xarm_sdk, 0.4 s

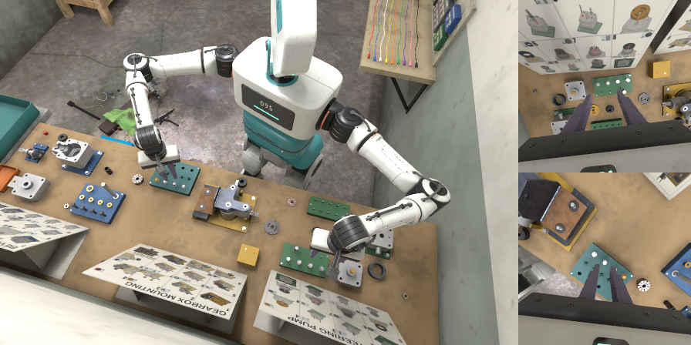R 452 -224 105, 0 0 -100, 77 -64 0, 25. L 400 400 213, 0 0 -100, 35 -94 0, 60. Base. Camera 674 333 1090, -39 -26 -88, -59 81 2
right.set_servo_cartesian([451.6, -224.4, 105.1, -179.8, 0.1, 50.2])
right.set_gripper_position(163)
left.set_servo_cartesian([400.1, 400.0, 212.6, 179.9, -0.1, 20.4])
left.set_gripper_position(398)
base.move(0.0, 0.0, 0.0)

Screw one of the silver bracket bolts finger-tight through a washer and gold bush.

right.set_servo_cartesian([451.5, -224.3, 77.6, -179.9, 0.0, 50.0])
left.set_servo_cartesian([400.2, 400.0, 212.5, 180.0, -0.1, 20.4])
